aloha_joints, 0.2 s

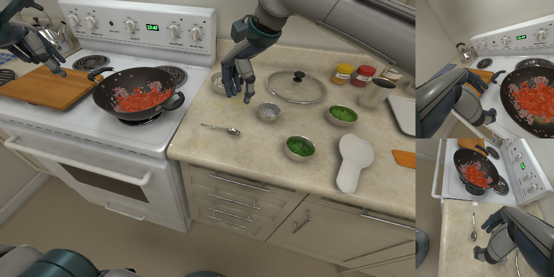R joints 126 17 81 75 -31 -96 39, 511 49 177, -18 -20 -96, 63 73 -27, 42, tips 15 19 122, 21 75 123, 4 75 123, -12 76 120, -28 82 106. L joints 150 92 74 103 -67 -120 97, 458 498 218, 26 -15 -95, -67 -74 -7, 46, tips 15 -17 122, 24 -78 123, 7 -76 123, -9 -31 78, -18 -32 70. Torso joints 706. Camera 126 21 445, 64 17 -75, 26 -96 0
[2.621, 1.604, 1.289, 1.804, -1.174, -2.101, 1.685, 0.49, 0.015, -0.017, 0.122, 0.024, -0.078, 0.123, 0.007, -0.076, 0.123, -0.009, -0.031, 0.078, -0.018, -0.032, 0.070, 2.208, 0.299, 1.422, 1.314, -0.541, -1.681, 0.675, 0.45, 0.015, 0.019, 0.122, 0.021, 0.075, 0.123, 0.004, 0.075, 0.123, -0.012, 0.076, 0.120, -0.028, 0.082, 0.106, 0.706]

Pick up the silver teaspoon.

[2.594, 1.590, 1.255, 1.744, -1.300, -1.972, 1.728, 0.37, 0.016, -0.029, 0.119, 0.023, -0.073, 0.122, 0.006, -0.071, 0.121, -0.009, -0.031, 0.076, -0.018, -0.032, 0.069, 2.140, 0.194, 1.417, 1.166, -0.498, -1.758, 0.538, 0.43, 0.015, 0.018, 0.122, 0.021, 0.075, 0.123, 0.004, 0.075, 0.123, -0.012, 0.075, 0.120, -0.028, 0.080, 0.107, 0.706]
